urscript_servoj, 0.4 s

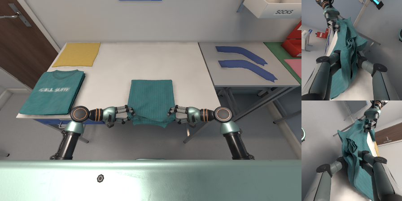R joints -16 23 119 82 -74 -47, 377 -106 851, 19 88 -43, 46 30 84, 5, tips 0 -10 143, 12 12 145, -12 13 146. L joints -15 20 119 80 -76 -47, 378 98 851, 19 -88 -43, -46 31 -83, 6, tips 0 11 143, 12 -13 146, -12 -13 146. Torso joints 663. Base. Head 0 58. Camera 121 0 1410, 53 0 -85, 0 -100 0
servoj([-0.2725, 0.3943, 2.0706, 1.4256, -1.2985, -0.8224]) # right
rq_move(244) # right
set_thumb([0.000, -0.010, 0.143]) # right
set_index([0.012, 0.012, 0.145]) # right
set_middle([-0.012, 0.013, 0.146]) # right
servoj([-0.2615, 0.3526, 2.0729, 1.3898, -1.3302, -0.8159]) # left
rq_move(242) # left
set_thumb([0.000, 0.011, 0.143]) # left
set_index([0.012, -0.013, 0.146]) # left
set_middle([-0.012, -0.013, 0.146]) # left
set_torso([0.663])
set_base([0.000, 0.000, 0.0000])
set_head([-0.0007, 1.0113])

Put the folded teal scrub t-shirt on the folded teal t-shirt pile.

servoj([-0.2248, 0.4315, 2.0992, 1.4725, -1.3191, -0.5154]) # right
rq_move(254) # right
set_thumb([0.000, 0.002, 0.137]) # right
set_index([0.012, 0.001, 0.141]) # right
set_middle([-0.012, 0.000, 0.141]) # right
servoj([-0.2102, 0.3829, 2.0986, 1.4375, -1.3551, -0.5114]) # left
rq_move(255) # left
set_thumb([0.000, -0.003, 0.136]) # left
set_index([0.012, 0.000, 0.140]) # left
set_middle([-0.012, 0.000, 0.140]) # left
